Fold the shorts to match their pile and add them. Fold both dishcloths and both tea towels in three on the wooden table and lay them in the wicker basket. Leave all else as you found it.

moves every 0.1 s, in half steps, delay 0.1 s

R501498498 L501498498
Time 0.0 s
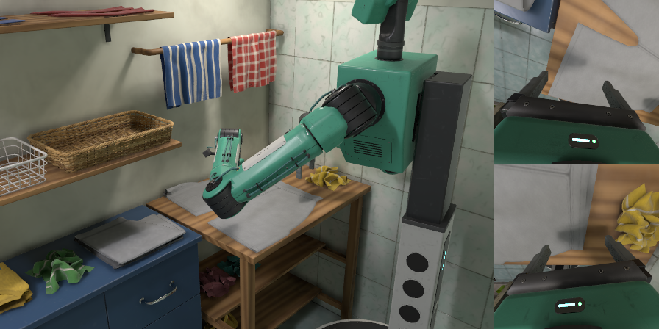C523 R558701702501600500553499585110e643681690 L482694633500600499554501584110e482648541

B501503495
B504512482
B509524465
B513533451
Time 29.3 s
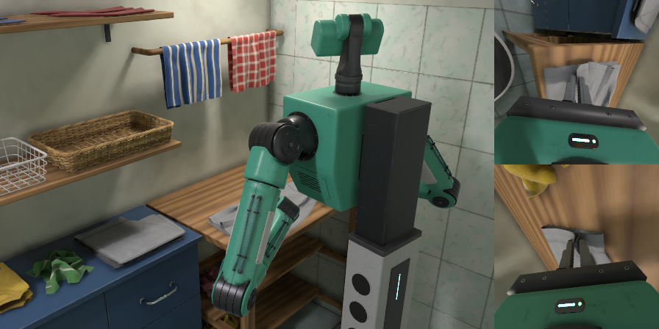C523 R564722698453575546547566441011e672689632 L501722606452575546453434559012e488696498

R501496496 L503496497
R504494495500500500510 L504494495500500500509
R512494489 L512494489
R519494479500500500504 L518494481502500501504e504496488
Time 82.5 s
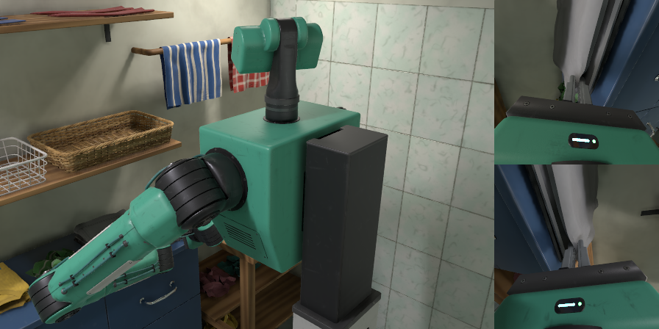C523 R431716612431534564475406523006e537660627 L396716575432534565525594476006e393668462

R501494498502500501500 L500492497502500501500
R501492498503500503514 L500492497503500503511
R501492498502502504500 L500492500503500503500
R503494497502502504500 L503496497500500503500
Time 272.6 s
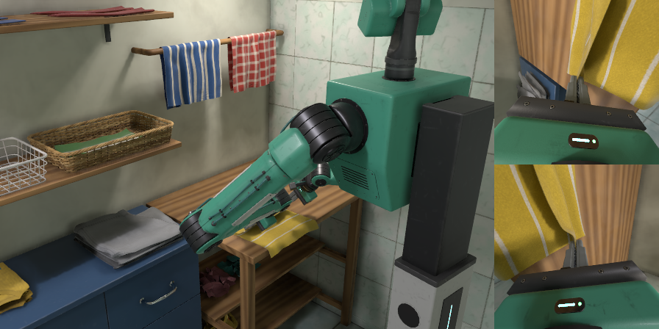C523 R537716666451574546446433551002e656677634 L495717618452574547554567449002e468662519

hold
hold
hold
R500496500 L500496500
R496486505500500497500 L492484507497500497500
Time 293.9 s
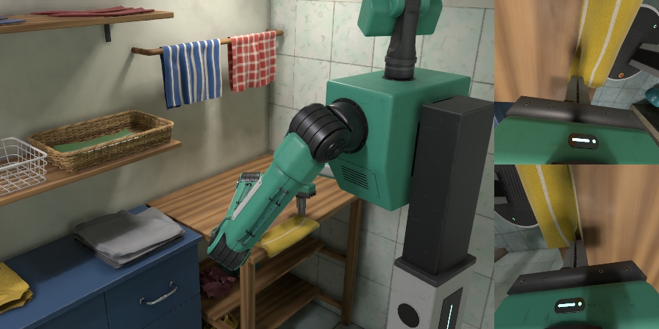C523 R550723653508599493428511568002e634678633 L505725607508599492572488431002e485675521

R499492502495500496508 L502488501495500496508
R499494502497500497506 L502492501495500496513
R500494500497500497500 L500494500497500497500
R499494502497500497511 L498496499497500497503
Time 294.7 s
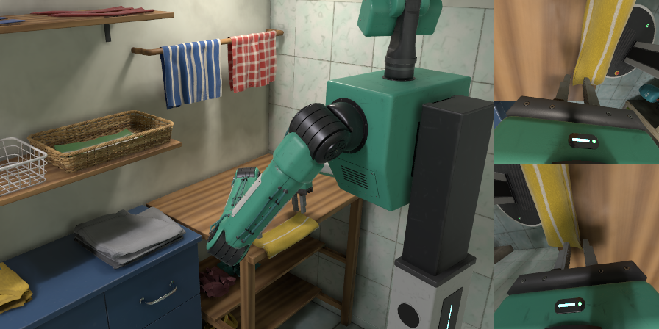C523 R547721656512599488428517568025e628676636 L503721610512599488571483432025e484674525

R488488511503500503500 L488486511503500503500
R492486507506500505503 L492484507506500505503
R495482503508500509500 L497480503507500508500
R496480505508500509500 L499478502508500509500
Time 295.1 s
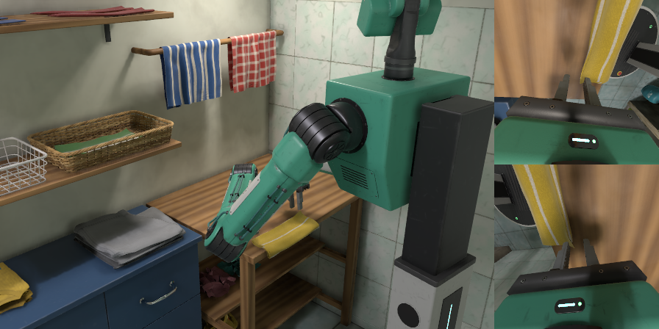C523 R545718659509599491428513568028e628676637 L500718612509599491572487432028e482673526

R497480503507500508500 L499478502508500509500
R499480502507500508500 L497480500507498508500
R500486500 L500486500
R501494498502500501503 L501494498502500501500
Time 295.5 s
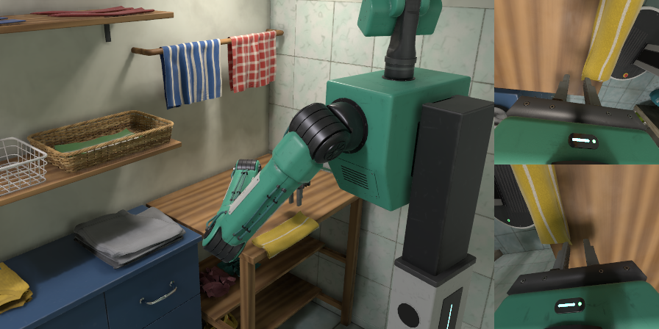C523 R544714659503600496427505569028e630676637 L500714613503600496573495432028e481672525

hold
hold
hold
hold
R506496492508500509500 L508494496508500509505
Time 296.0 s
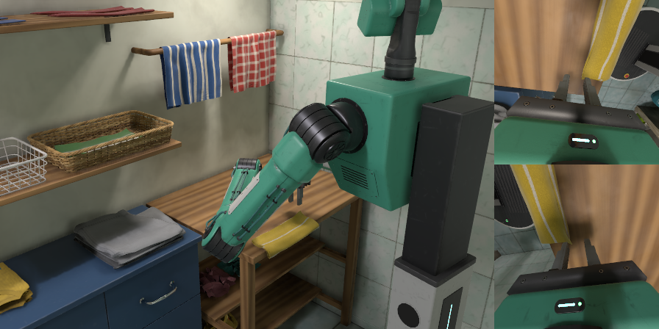C523 R544714659503600497427505569031e630676637 L500714613503600496573495432028e481672525

R511492486519500518505 L515492491518500519508
R514490483521500522500 L520490488521500522500
R514490483521500522504 L518490487521500522503
R513492484521500522500 L517492488521502522500
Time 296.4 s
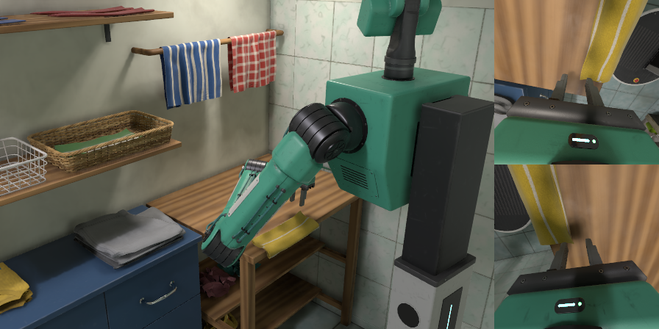C523 R546713657490599509428487568039e641678634 L503712611490599509572513432039e482673518

R513494484519500521503 L517494488521500522503
R514494483519500521500 L518496487521500522500
R517494483521500522503 L520496485519500521503
R518496481520500524500 L518496484519500521500
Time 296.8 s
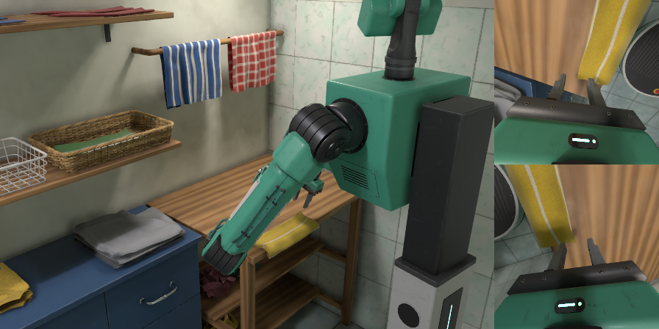C523 R549712653475594524432465564045e654680629 L507712609474593524568535435045e483675512

R518498484520502524500 L518498484521500522500
R519500482521500522500 L519500482521500522500
R519500479519500521505e555502460 L521500481519500521505
R522502479519500521500 L522502479519500521500
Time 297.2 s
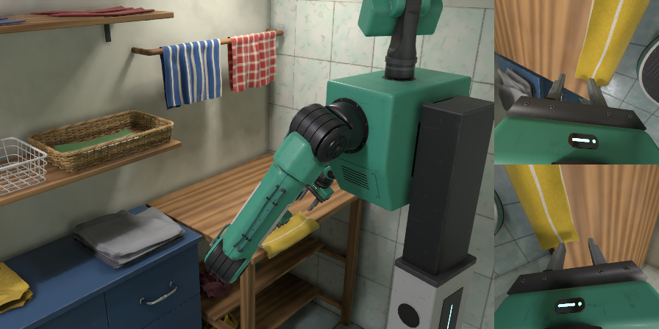C523 R553711649460583538439445557050e667680621 L511711605460583538560555443050e485676505

R523502478521500522500 L522504476519500521500
R526504477521500522500 L524504473520500524500
R527504476519500521505 L524504476520500524505
R524504476519500521500 L526506477519500521500
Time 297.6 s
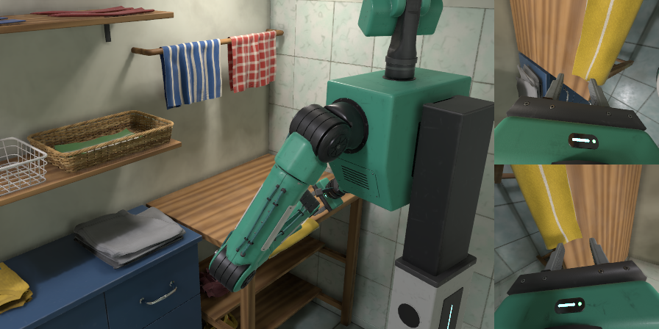C523 R558712645447569550450428547055e680679611 L516712600447569550550572452055e489678499

R523506478521502522500 L523506478519500521500
R522508479521502522500 L520506478519500521500
R521508481519500521505 L519508479519500521505
R517506485519500521500 L515508484521500522500
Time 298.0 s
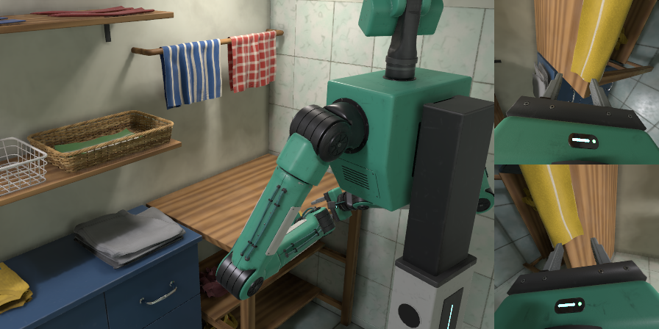C523 R563714640438551559463414536060e689677597 L521714595438552559537586464060e494680494

R514508489521500522500 L513508487521500522500
R510510490522500520500 L512510489519500521500
R510512490521502519505e496504425 L510514490518500519505e512508507
R509516492518502519500 L508516493518500519500
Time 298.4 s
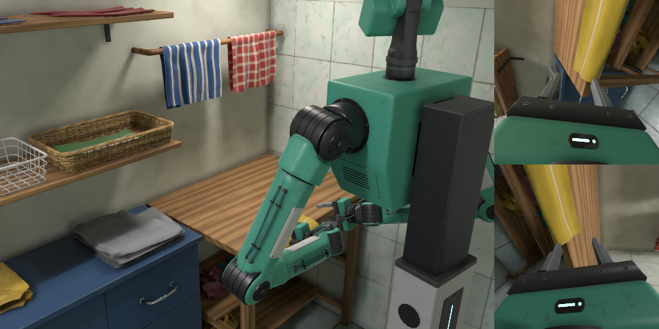C523 R565716637431532565477405522065e691678580 L524716593431532566523595478065e497681493

R506520492518500519500 L505518494518500519500
R505520494521500519500 L506520492518500519500
R504520495519500521505 L507522495519500521505
R503520497519500521500 L504522498519500521500
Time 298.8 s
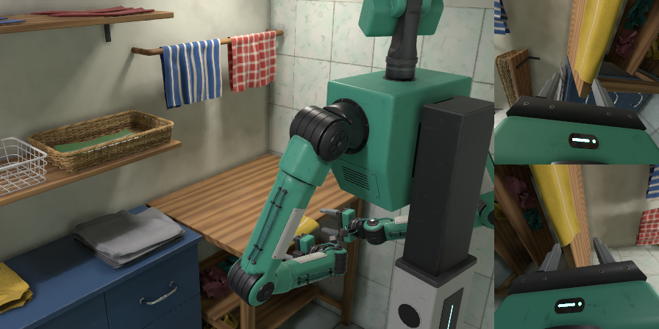C523 R567721636428512569491401508070e689679582 L525720592428511569508599492070e501684495

R503520497519500521500 L503522497518500519500
R501520498519500521500 L500522497518500519500
R499522502521500522500 L497522500519500521500
R495522503521500522500 L496522502521500522500
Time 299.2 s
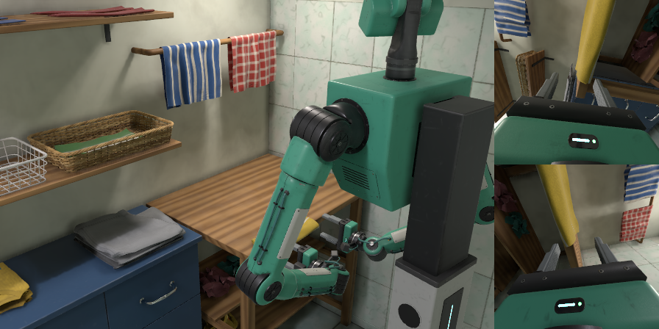C523 R567726636428490569507400493070e682682591 L525726591428490569493599507070e506686500

R495520503518500519500 L496522505519498521500
R497512500511500512500 L499514502511498512500
hold
R501498498
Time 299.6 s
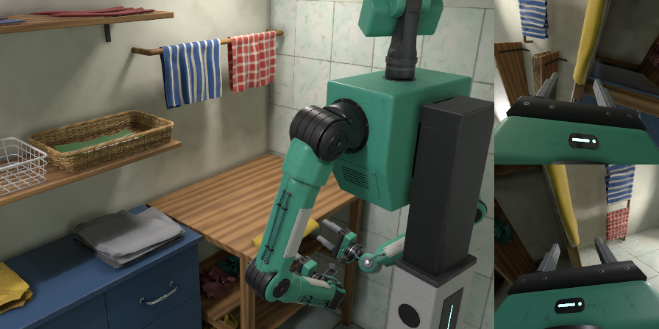C523 R566730637430474567519403482070e675685594 L524729592430474566481596518070e510688504

R501498498500500500500 L500498497
hold
hold
R500498500
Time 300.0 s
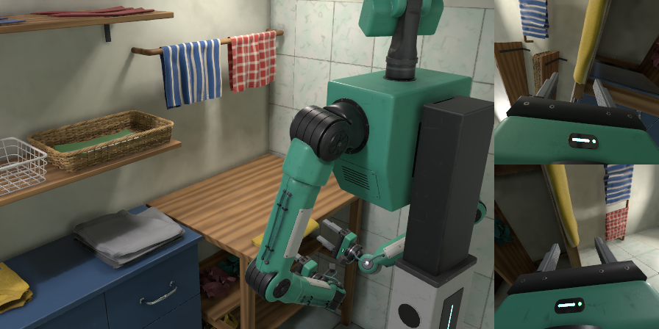C523 R566730636430474567519403482070e675685594 L524729592430474567481597518070e510688504

L498500499
hold
hold
hold
R487496510 L488496511
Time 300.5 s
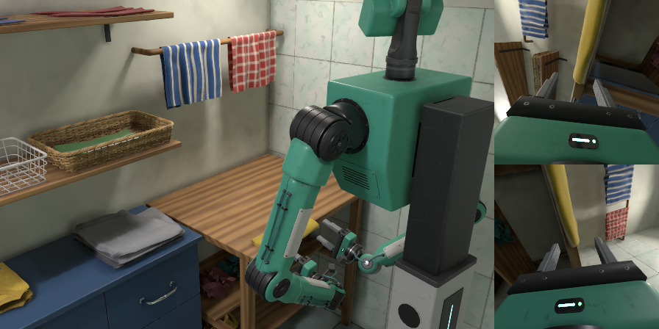C523 R566730637430474567519403482070e675685594 L524730592430474567481597518070e510688504

R474492523 L475492521e482494516
R474490523 L474490523
R483492515500500500497 L482490516500500500497
R492490507 L492490507
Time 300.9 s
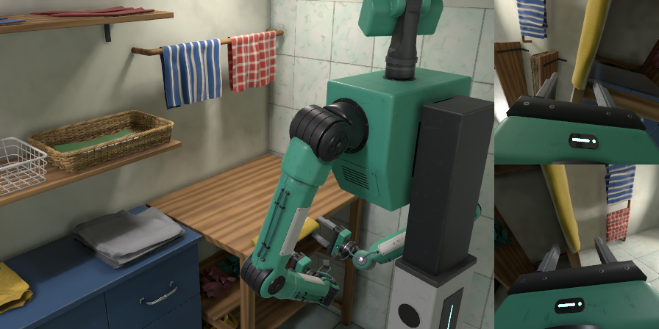C523 R561728641430474567519403482067e672685596 L519728597430474566481597518067e507687507

R497486500 L499488502
R498486499 L500488500
R500486500500500500493 L500486500500500500493
R504486498498500499500 L500486497
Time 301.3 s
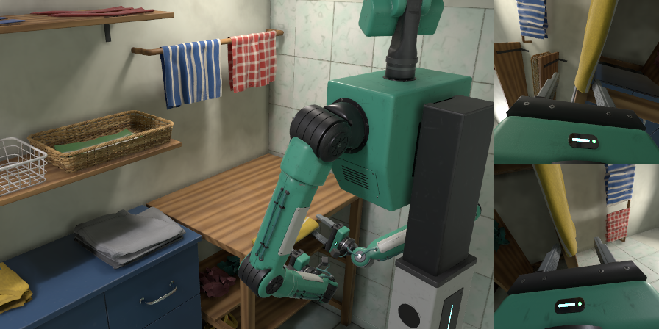C523 R561726642430474567519403482060e673685596 L519726597430475567481597517060e506686506

R504486495497500497495 L504484495498500499495
R504488495e513496490 L504488495497500497500
R504490495498500496495 L503492497498500496495
R501494496498500496500 L503494497498500496500
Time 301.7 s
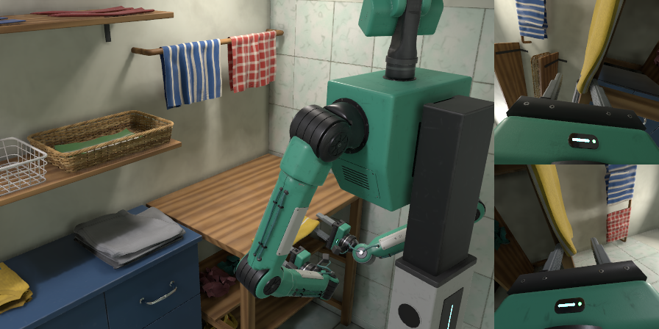C523 R561723641429477567516403484050e676684594 L519723597429477567483597516050e504685505

R501494498497500497492 L501494498497500497492
R501498498495500496500 L498496499495500496500
R501498498495498493492 L500498500495500493492
R498498499495498493500 L501498498495500493500
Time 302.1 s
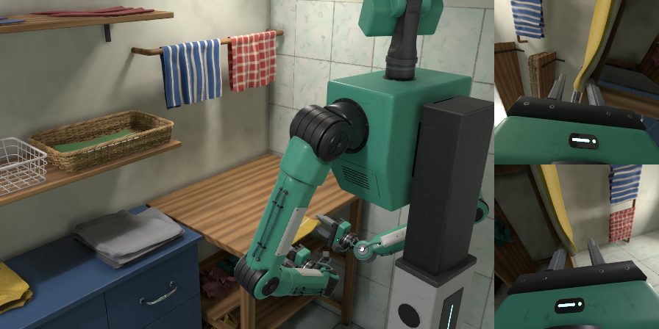C523 R561723641428482567513402488034e678683594 L519723597429482568487598513034e503685503

R500498500494500495500 L501498498495500493500
R500498500
R501498498498500499500 L501500498498500499500
hold
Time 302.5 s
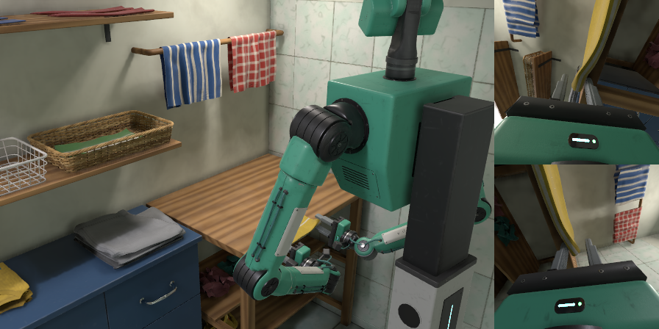C523 R561723641428486568510401491034e679683593 L519723597428486568490599510034e503685502

hold
R500500500500500500495 L500500497500500500495
R500502500500500497490 L501500496498500499490
R500502500 L503500497
